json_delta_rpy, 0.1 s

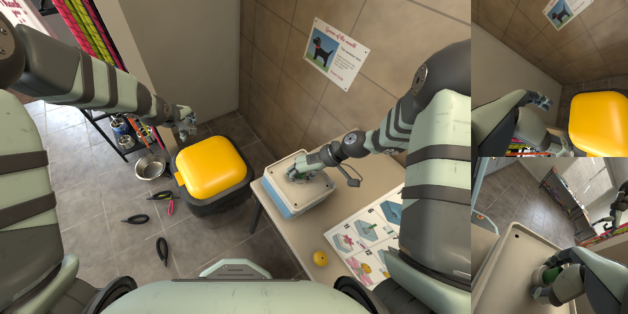R 422 -208 114, 3 0 -100, 4 100 0, 36, tips 13 13 105, 20 61 105, 5 62 105, -8 37 47. L 548 151 203, 1 0 -100, -98 20 -1, 64, tips 13 -1 105, 20 -78 105, 5 -77 105, -8 -34 56. Base. Head 0 57. Camera 125 0 700, 54 0 -84, 0 -100 0

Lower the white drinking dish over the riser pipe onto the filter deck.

{"right": {"grip": 0.51, "thumb": {"thumb_x": -0.1, "thumb_y": -2.3, "thumb_z": -0.1}, "index": {"index_x": 0.0, "index_y": 3.2, "index_z": 0.0}, "middle": {"middle_x": 0.0, "middle_y": 2.2, "middle_z": 0.0}}}
